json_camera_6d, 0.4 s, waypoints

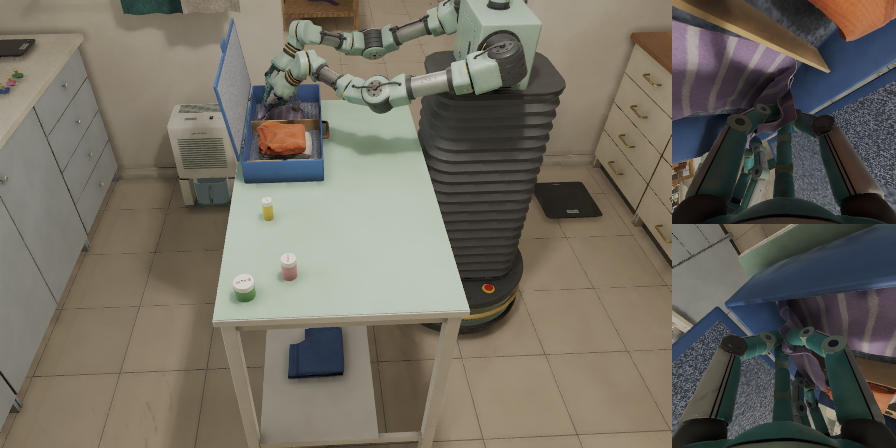R -242 -485 1956, -53 77 36, 61 64 -47, 2, tips 0 -9 145, 10 7 145, -7 1 143. L -238 -422 1883, -61 38 69, -41 59 -69, 0, tips 0 5 148, 9 -8 149, -6 -3 148. Base. Camera 1855, -1 -75 -66
{"right": {"position": [-0.242, -0.485, 1.956], "rotation": [0.591, 0.026, 0.806, 0.608, 0.642, -0.467], "gripper": 0.002, "thumb": [0.000, -0.009, 0.145], "index": [0.010, 0.007, 0.145], "middle": [-0.007, 0.001, 0.143]}, "left": {"position": [-0.238, -0.422, 1.883], "rotation": [0.675, 0.707, 0.209, -0.409, 0.595, -0.692], "gripper": 0.000, "thumb": [0.000, 0.005, 0.148], "index": [0.009, -0.008, 0.149], "middle": [-0.006, -0.003, 0.148]}, "base": [0.000, 0.000, 0.000]}

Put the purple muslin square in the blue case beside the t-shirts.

{"right": {"position": [-0.222, -0.473, 1.965], "rotation": [0.572, -0.053, 0.818, 0.650, 0.637, -0.414], "gripper": 0.000, "thumb": [0.000, -0.005, 0.143], "index": [0.004, 0.002, 0.142], "middle": [-0.002, 0.001, 0.141]}, "left": {"position": [-0.220, -0.411, 1.892], "rotation": [0.716, 0.676, 0.173, -0.404, 0.604, -0.687], "gripper": 0.000, "thumb": [0.000, -0.005, 0.142], "index": [-0.004, 0.002, 0.141], "middle": [0.006, 0.003, 0.140]}, "base": [0.000, 0.000, -0.001]}
